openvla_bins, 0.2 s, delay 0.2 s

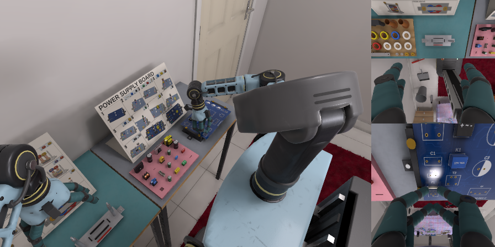R 90 30 1012, 23 78 58, 60 -58 55, 14, tips 18 -15 131, 19 15 131, -19 6 129, -19 -6 129. L -278 214 471, -1 68 73, 61 -57 55, 112, tips 19 66 131, 19 -66 131, -19 -66 131, -19 66 131. Base. Camera 814, 2 -68 -73

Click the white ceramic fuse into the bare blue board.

128 128 128 128 128 128 42 128 122 130 128 138 130 128 138 130 128 118 130 128 128 128 128 128 128 255 128 128 128 128 128 128 128 128 128 128 128 128 128 128 128
